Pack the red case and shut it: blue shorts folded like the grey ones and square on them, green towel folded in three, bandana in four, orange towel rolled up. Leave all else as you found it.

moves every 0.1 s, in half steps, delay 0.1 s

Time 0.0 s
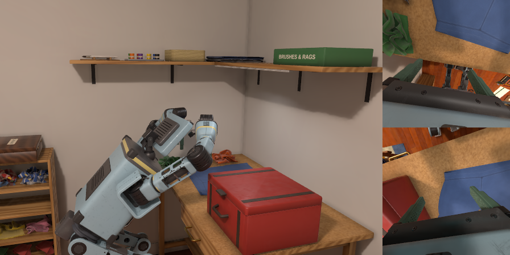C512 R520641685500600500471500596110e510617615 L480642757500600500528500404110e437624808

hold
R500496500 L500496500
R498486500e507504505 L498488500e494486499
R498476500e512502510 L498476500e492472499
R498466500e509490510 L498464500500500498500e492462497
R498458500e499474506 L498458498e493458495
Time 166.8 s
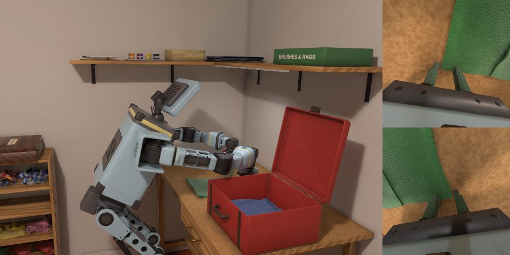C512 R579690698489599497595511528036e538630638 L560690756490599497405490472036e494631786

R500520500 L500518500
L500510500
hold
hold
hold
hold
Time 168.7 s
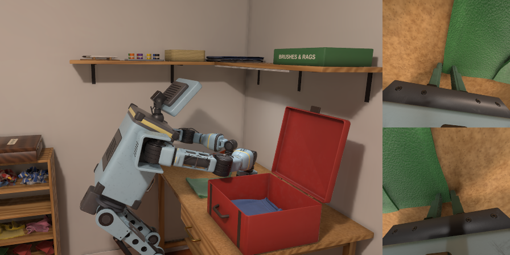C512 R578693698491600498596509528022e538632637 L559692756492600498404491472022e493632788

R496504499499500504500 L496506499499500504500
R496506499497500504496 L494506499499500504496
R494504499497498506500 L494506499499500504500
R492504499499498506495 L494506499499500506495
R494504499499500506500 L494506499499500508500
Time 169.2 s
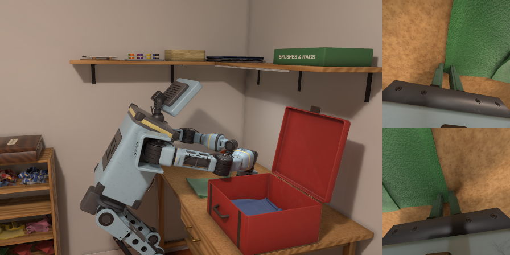C512 R577693698488599497595512528011e538631638 L558692756489599497405489472012e494632786

R494506499497500508494 L494506499499500508494
R494506499497500508494 L492506499499500508494
R494510499499500508500 L496508501499500506500
R496512497
hold
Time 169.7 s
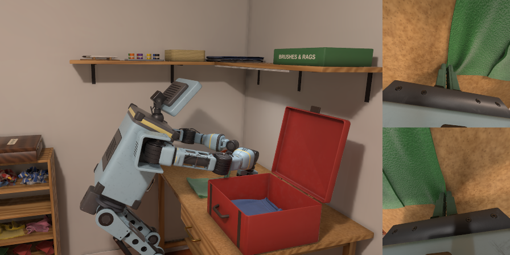C512 R577692698483598496594518528004e538631641 L558692755484599495405483472004e495632785

hold
hold
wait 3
R496498497498498500500 L496494501e499490506
R494482497 L494480499500498502500e498484510
R494470497500498500500 L496468499500496502500
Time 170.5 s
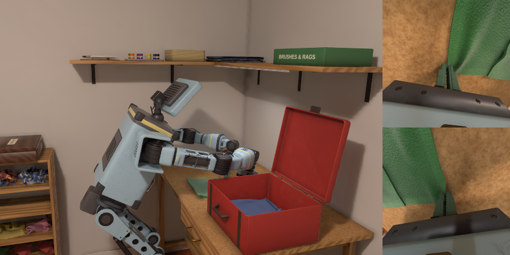C512 R576691698483598495594518529003e538630639 L557691755484599495405483472004e495630786

R492460499500496500500 L494464499500496500500
R486458498500498498500 L489460496500498498500
R483454495501500496500 L483454495501500496500
R481452493501502496500 L481452495501502496500
R477452492501502496500 L479454494503502496500
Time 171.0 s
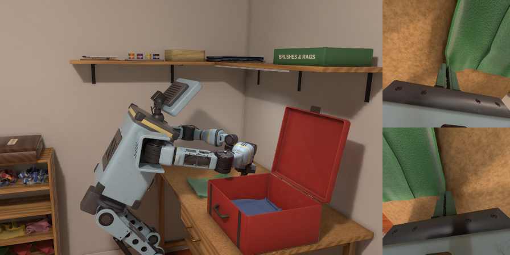C512 R572680697485599495594516530003e540625633 L554680754486599495406485470004e492626791

R467454490502500490500 L471456493503500492500
R459458489504500487500 L461458489504500487500
R456460486505502485500 L455458488505502483500e473478542
R456462486505502483500 L455460488505502483500e473476538
R458472487505500483500 L457470489505502485500
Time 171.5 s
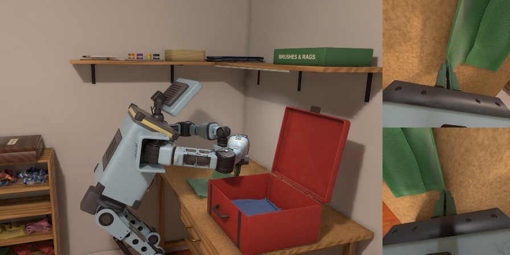C512 R562668694497600499596503529003e540621620 L544667751498600500404498471004e486620801

R458484487504500487500 L459484489504500487500
R460488487504502487500 L462490487504500487500
R460490487502502486500 L462490487504500487500
R458490487502500486500 L460488487504502487500
R461490489502500488500 L463488490502502488500
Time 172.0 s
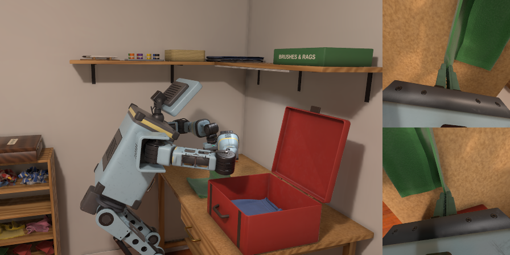C512 R550663690512599503595488528003e539620612 L533663748512599504405513472004e480619807

R479494492501500492500 L477494494501500494500
R494498497
hold
hold
hold
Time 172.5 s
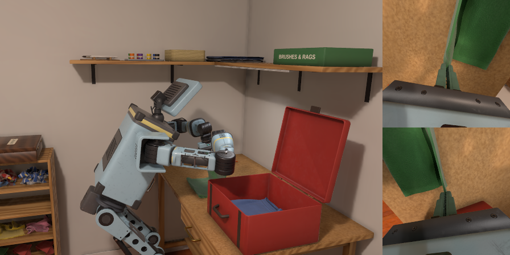C512 R546662689516599505595483528003e539620610 L529662747516599505405517472004e479619808

R500502500
Re498496498 L500502500e498492500
R500502500 Le498488500
Re496488497 Le496488499
R500504500e494486497 Le494490499
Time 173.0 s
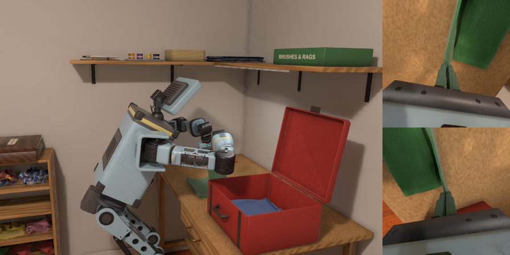C512 R546662689516599504595483528003e538619610 L529662747516599505405517472004e479617808

Re494482497 L500502502e494484499
Re492484497 Le494482499
Re490480496 L500504500e492480497
R500502500e489474496 Le491476494
Re488474498 Le489474494
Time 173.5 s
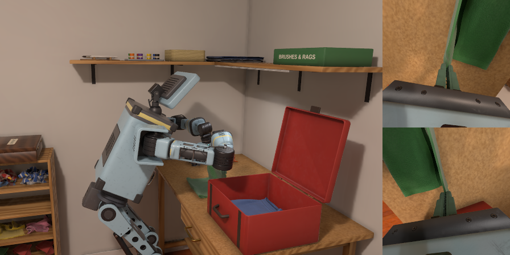C512 R546662689516599505595483528003e536613609 L529662747516599505405517473004e477612807

Re486474498 Le489472494
Re486472500 L498502500e489470492
Re484470499 Le488472490
Re482468501 Le488470488
Re479466503 Le486466485
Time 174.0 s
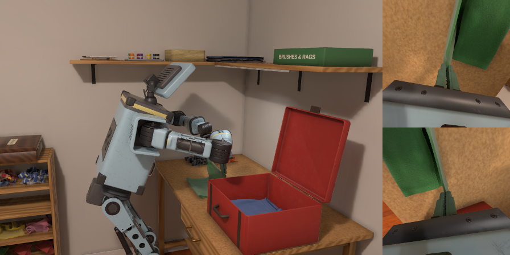C512 R546662689516599504595483528003e532604610 L529662747516599505405517473004e474603805

Re477466502 Le485466483
Re475464504 Le483464481
R500502498e475468506 Le485468481
R500500498e477472506 L498500500e485474481
Re481478505 L498500500e487480484
